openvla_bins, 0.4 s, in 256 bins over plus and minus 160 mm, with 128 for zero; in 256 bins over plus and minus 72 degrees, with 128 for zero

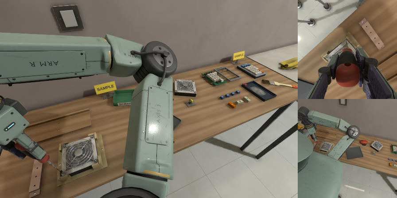R -292 127 342, 0 72 70, -95 -21 21, 31. Base. Head -20 44. Camera 539, 0 -72 -70

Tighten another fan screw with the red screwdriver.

131 129 127 128 64 65 46 128 128 128 128 128
